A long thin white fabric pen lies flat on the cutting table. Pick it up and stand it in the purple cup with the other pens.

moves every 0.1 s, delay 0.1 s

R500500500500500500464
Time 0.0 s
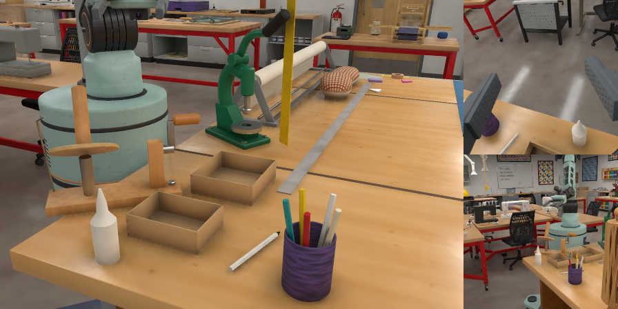C522 R462512413505526404400501495080e428429529

R502501500499502497500
R506502500498505493500
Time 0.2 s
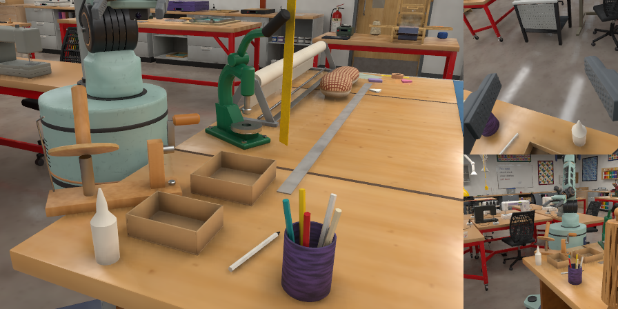C522 R462512413505525403400502496072e428429529

R513505499496510487500
R518508499494515481500
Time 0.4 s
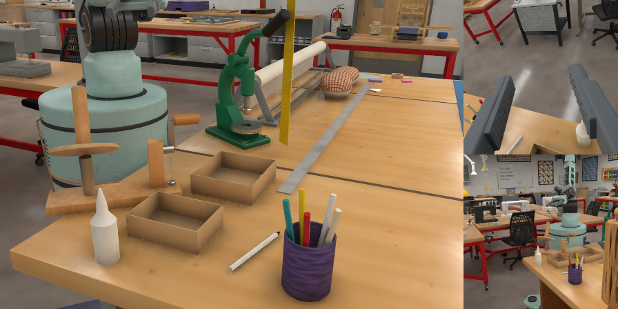C522 R464512413502523403400508500044e430429527

R523512498492520475500
R526516499491523471500
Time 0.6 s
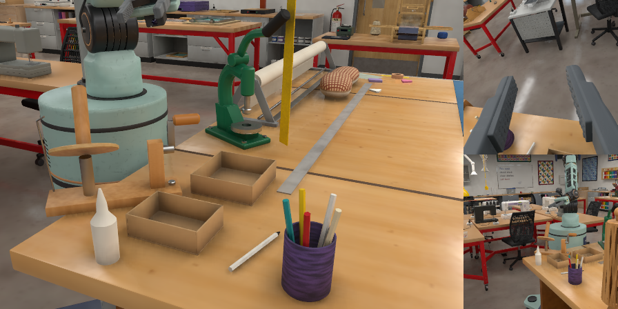C522 R468514412494519402403522510044e435431521

R528519500490525469500
R529523501490525469500
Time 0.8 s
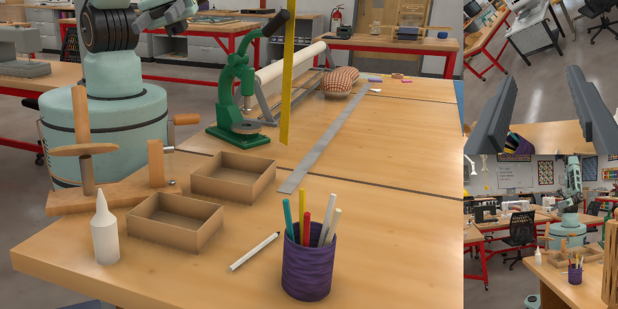C522 R472517412483516403412541522044e443434514

R529525502490525469500
R528528502490525468500
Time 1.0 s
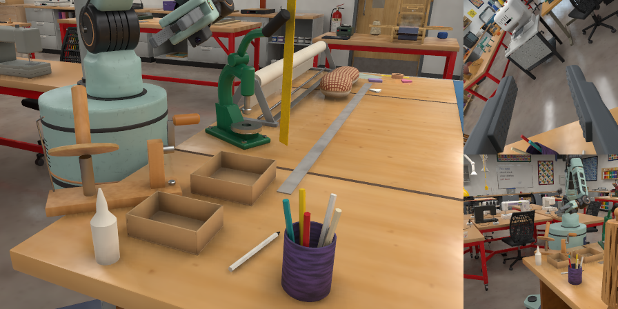C522 R478522412471514405425558532044e451439508

R528530502490525468500
R528532502489526468500e540535469
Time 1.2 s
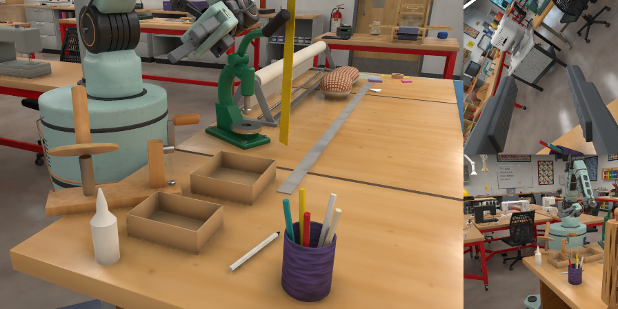C522 R482527413459515410444573538044e459444503

R529533503490525468500
R528535503490525468500
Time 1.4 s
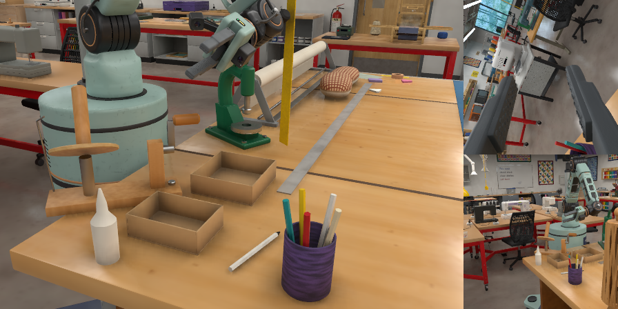C522 R488533413449518416465585540044e466451497

R527537503490525468500
R527538503490525468500
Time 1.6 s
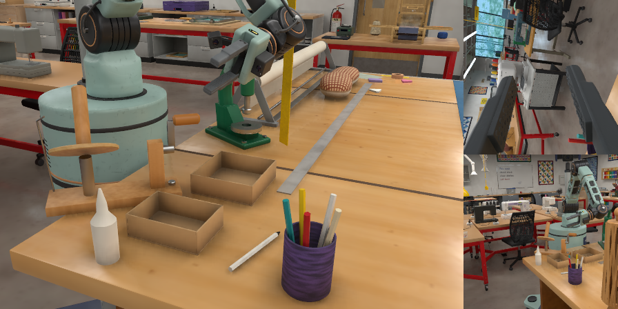C522 R492539413441524423489592538044e471457493

R527539503490525468500
R527539503490525468500e520534480
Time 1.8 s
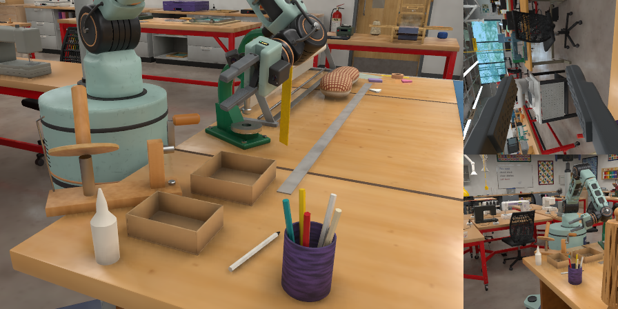C522 R497546414435532431512594532044e476463490

R526540503490525468500e516532480
R526541502490525468500
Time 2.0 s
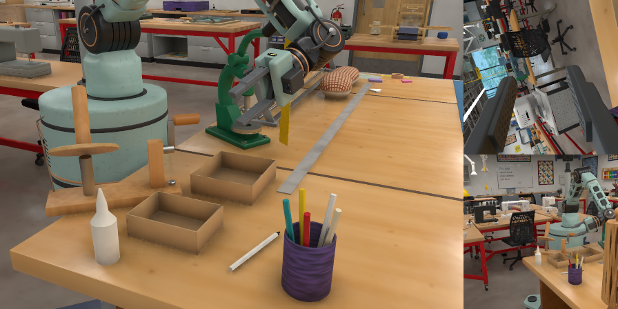C522 R502553415432540439534591522044e479469486

R525541501490525468500
R524541501490525468500
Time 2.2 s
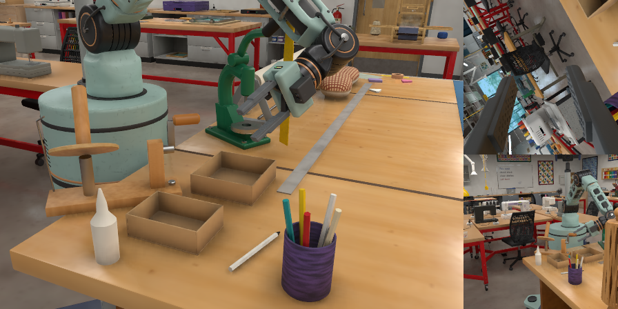C522 R507560415432550447554584509044e482474484

R523540501490524468500
R522539500490524468500
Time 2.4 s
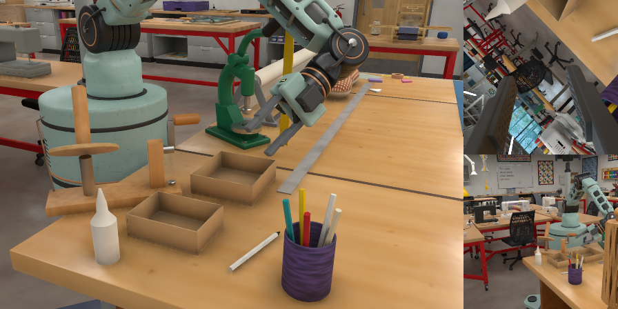C522 R511568415435560453569572495044e483478481

R521537500490524468500e496512487
R520537500490525467500e493509486
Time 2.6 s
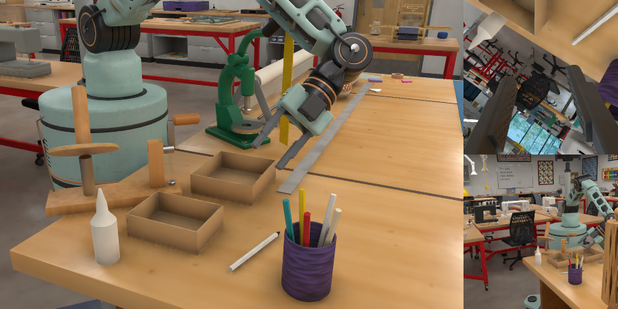C522 R515574415440569458580557479044e483481480

R518536499490525467500
R516534498490525467500
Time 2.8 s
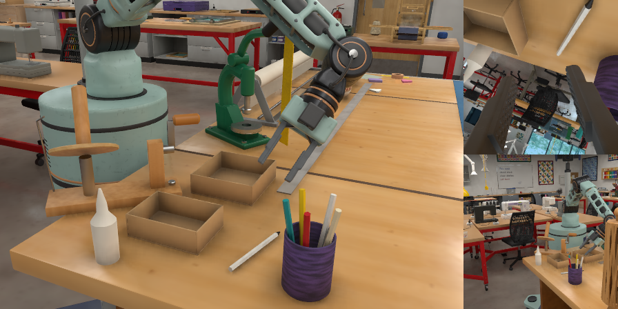C522 R518581415449577462585538463044e481482477

R514531497491523469500
R511527497492521472500
